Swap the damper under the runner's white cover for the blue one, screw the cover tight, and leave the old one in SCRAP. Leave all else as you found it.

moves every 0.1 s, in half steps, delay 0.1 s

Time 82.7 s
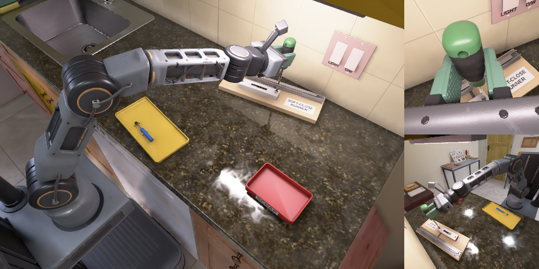C553 R558628413577531556559500420029e443595352

R497506503497430500500
R497504503497434500500
R497504503499442499500
R497504500499456499500
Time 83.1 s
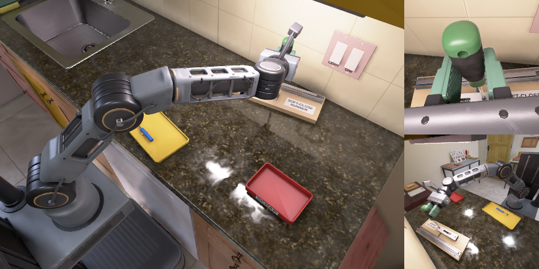C553 R557628414538532587592500460029e456605348

hold
R500504500499494499500
hold
hold
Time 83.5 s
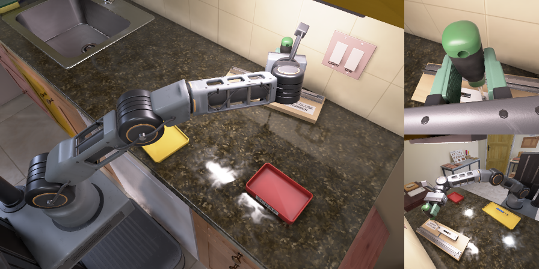C553 R556628414520531593598499479029e463615348

R503490500
R498476504497500500500
R479466516492498500500
R456466532484494501500
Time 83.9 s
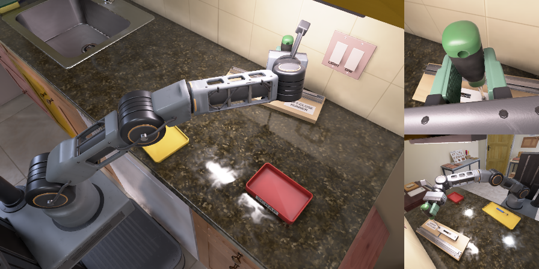C553 R556626414520532593598499479029e464615348

R428482549473490503500
R403500557463484501500
R388514552459482499500
R383524540459482499500
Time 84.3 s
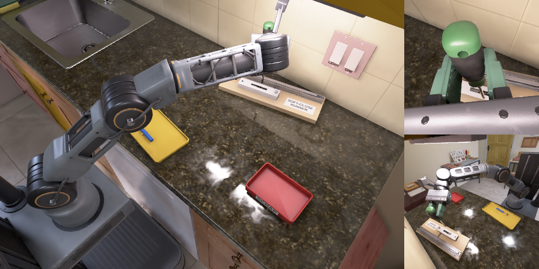C553 R538622425511553584599496490029e451602354

R382528528459480499500
R380532516458478498500
R379534503459478496500
R379534491459478494500
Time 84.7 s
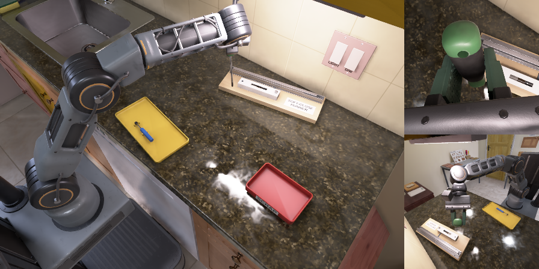C553 R511629430501577564600494506029e435591355

R381536478458476492500
R384538467456474493500
R390540456458474492500
R394540448457474491500
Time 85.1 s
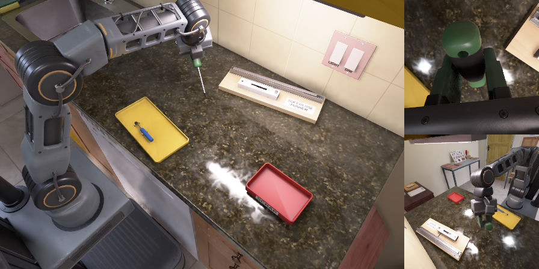C553 R485637425497593536596493527029e420584351

R399542435454474488500
R406546428454472485500
R416552422456472483500
R429558421456472483500
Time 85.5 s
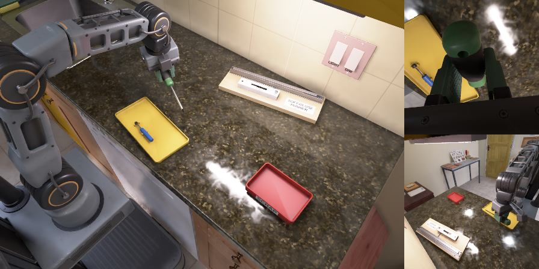C553 R465645412502600507589495546029e410581345

R448568433463476485500
R469574453474484489500
R486562475486490494500
R495546491
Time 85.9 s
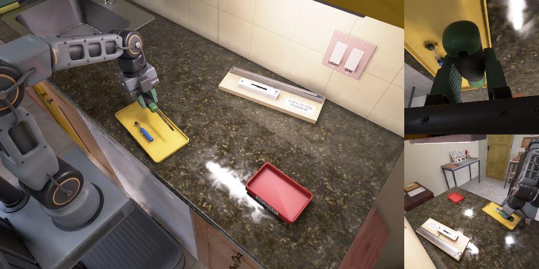C553 R453662397516597481578500563029e404579341

R499532499
R500524500
R500512500
hold
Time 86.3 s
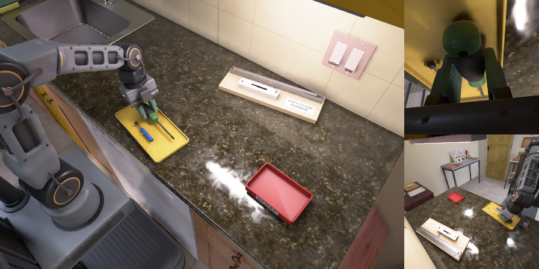C553 R453668396516597480577500563029e405580343

hold
R500500500500500500512
hold
hold
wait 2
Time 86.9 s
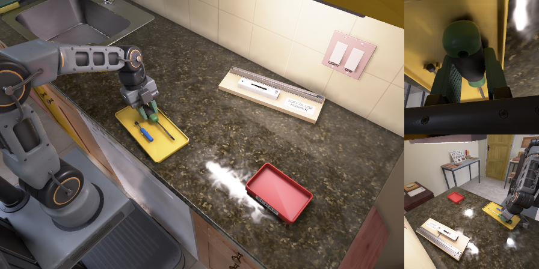C553 R453669396516597480577500563037e405580343

hold
hold
hold
R500482500
R500466500
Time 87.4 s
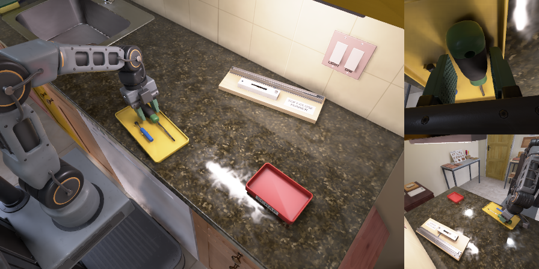C553 R453669396516597480577500563041e405580343

R500458500
R504456502499496499500
R521450511496480501500
R537446523491460502500
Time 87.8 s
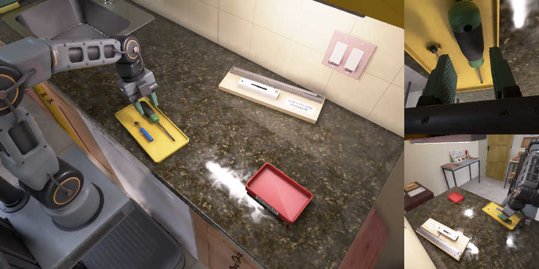C553 R454658397517596480575500566041e403579340

R552454531489446502500
R560466534486440502500
R565476533484438503500
R563482535483436502500
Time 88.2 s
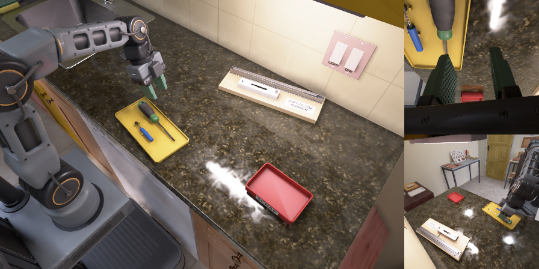C553 R464650403522595480547508588041e407580345

R563486532481436503500
R565488530480438502500
R566490529480438502500
R567492526479438503500
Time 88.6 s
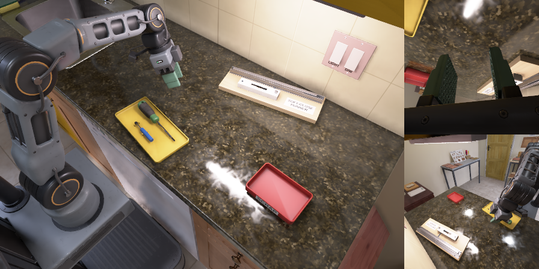C553 R478646410529593479501522598041e414583353

R568494525476438503500
R565494525473440503500
R564494520473440503500
R566496519473440503500
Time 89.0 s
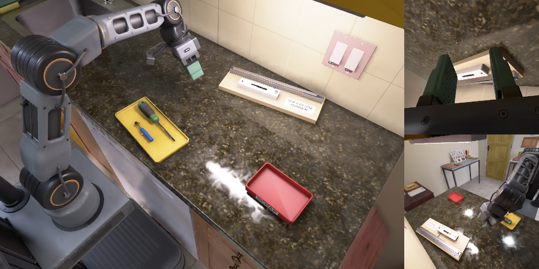C553 R495645416537590477452540578041e424589363

R566496516471442504500
R566496513469442504500
R563496510467442505500
R562496509467444505500
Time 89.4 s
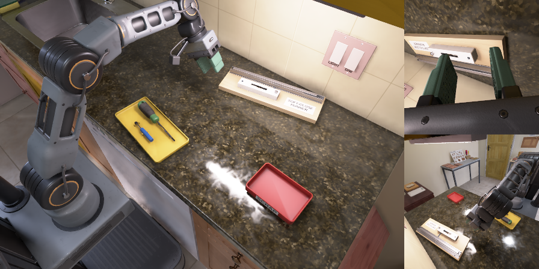C553 R508644420543587476425549545041e430594368

R562496506466446504500
R562496503464446505500
R559498500463446507500
R557500497461446508500
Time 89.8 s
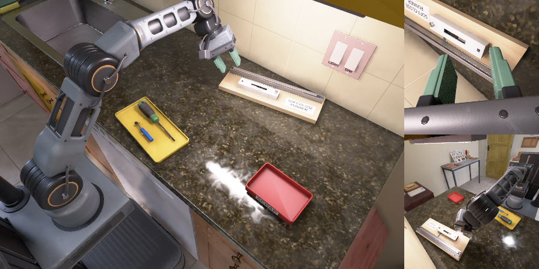C553 R521643421550583473414551496041e438602373

R554500494459448508500
R554500492459450508500
R554504489458452511500
R552510486457452512500
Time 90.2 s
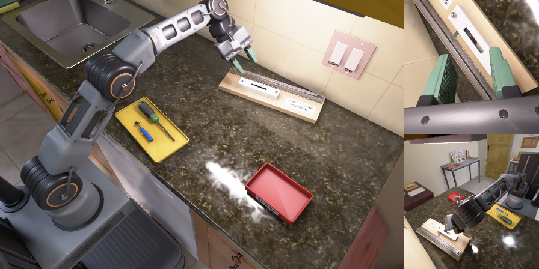C553 R534643420556577470422536449041e445611377

R548518484456454510500
R542524484460460509500
R530534489471472507500
R519538494483484505500
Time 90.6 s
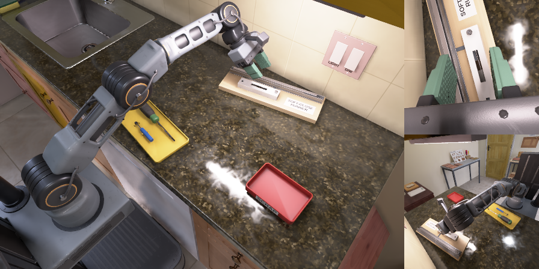C553 R545647417560572465443508418041e451620378

R509526498493492501500
hold
R500498500500500500500
hold
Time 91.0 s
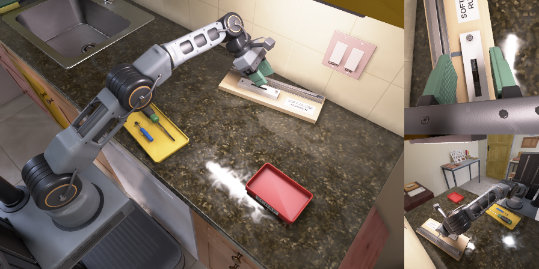C553 R547652416561571465450500414041e452621378

hold
R500518500500498500500
R503538500
R503542500500498500500
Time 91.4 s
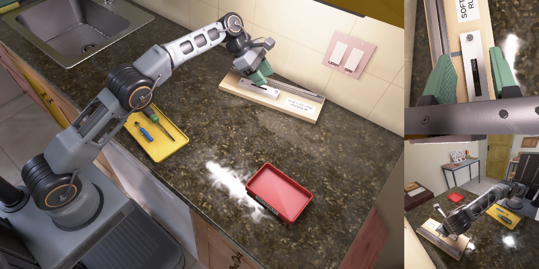C553 R547655416561571465450500413041e452621378

R501536501
R500524500
R500518500
R500510500
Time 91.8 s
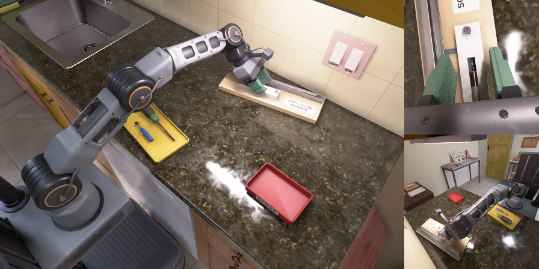C553 R548662416562571465451500413041e452621378

hold
hold
R500498500
R500498500500500500494
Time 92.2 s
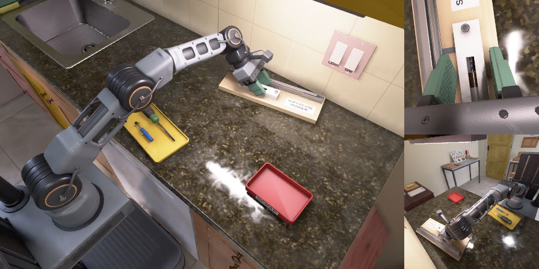C553 R548663416562571465451500413041e452621378

hold
hold
hold
hold
R500500500500500500494
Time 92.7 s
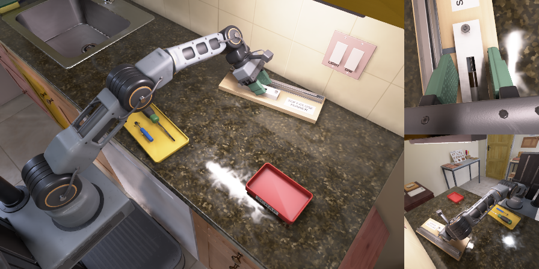C553 R548663416562571465451500413035e452621378

hold
R500500500500500500494
hold
hold
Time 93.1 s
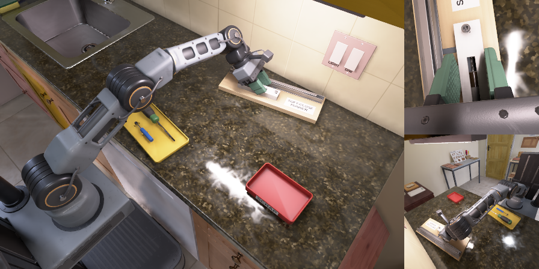C553 R548663416562571465451500413031e452621378

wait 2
R500490500
R500480500
R500476500
R500478500
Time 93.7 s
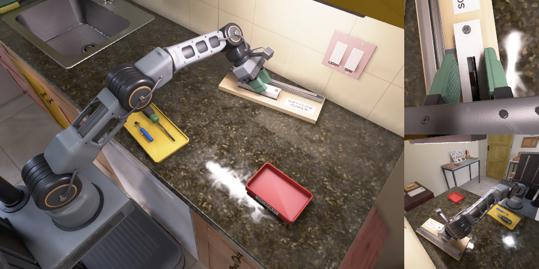C553 R548660416562571465451500413031e452621378

hold
R500496500
hold
hold
R496492487
